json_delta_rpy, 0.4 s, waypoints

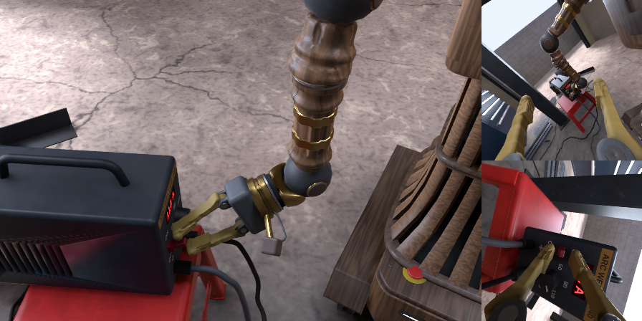R 489 -409 418, 67 -62 -41, 19 -39 90, 27. L 361 74 718, 0 -100 -7, -91 3 -41, 100. Camera 818 -117 1000, -62 -37 -69, -51 86 -1

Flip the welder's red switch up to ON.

{"right": {"position": {"x": -33.7, "y": 31.9, "z": 41.3}, "rotation": {"roll": 0.1, "pitch": 0.1, "yaw": 0.1}, "grip": 0.95}, "left": {"rotation": {"roll": 0.0, "pitch": -0.1, "yaw": 0.0}}}
